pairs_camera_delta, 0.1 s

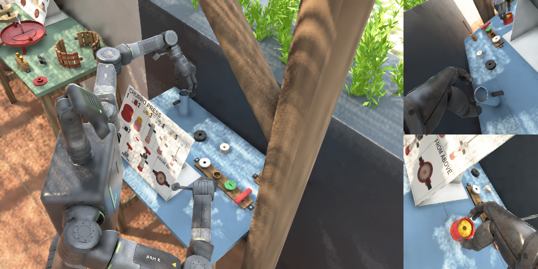R 2 246 1531, -3 68 73, 15 -72 68, 57, tips 15 11 125, 24 82 125, 6 82 126, -10 40 61, -22 40 55. L -80 -230 1806, -2 68 74, -79 -46 41, 68, tips 15 -6 124, 24 -88 125, 6 -88 125, -10 -40 66, -22 -39 60. Base. Camera 1352, 2 -68 -74

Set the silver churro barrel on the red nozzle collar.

R: position x=-2 y=-16 z=-20 rotation rx=-0.1 ry=+1.0 rz=+1.1 grip=-1 thumb thumb_x=+0 thumb_y=+1 thumb_z=+0 index index_x=+0 index_y=+0 index_z=+0 middle middle_x=+0 middle_y=-1 middle_z=+0 ring ring_x=+0 ring_y=+0 ring_z=+1 little little_x=+0 little_y=+0 little_z=+3 | L: position x=-3 y=+15 z=+13 rotation rx=-0.3 ry=+0.0 rz=+0.7 grip=+1 thumb thumb_x=+0 thumb_y=+0 thumb_z=+0 index index_x=+0 index_y=+0 index_z=+0 middle middle_x=+0 middle_y=+0 middle_z=+0 ring ring_x=+0 ring_y=+0 ring_z=+0 little little_x=+0 little_y=+0 little_z=+0 | base forward=+0 left=+0 turn_left=+0.0
